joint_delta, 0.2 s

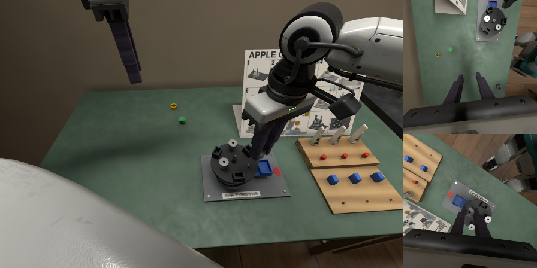R joints 100 10 -92 90 -80 90 -153, 423 17 166, -1 0 -100, -80 60 0, 23. L joints 122 63 -93 104 -69 111 -5, 399 330 307, 0 0 -100, -75 -66 0, 39. Torso joints 396. Base. Camera 140 35 512, 59 29 -76, 44 -90 0

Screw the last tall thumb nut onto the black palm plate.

R485482489500481481451477 L501499500499501500500500 B500500500
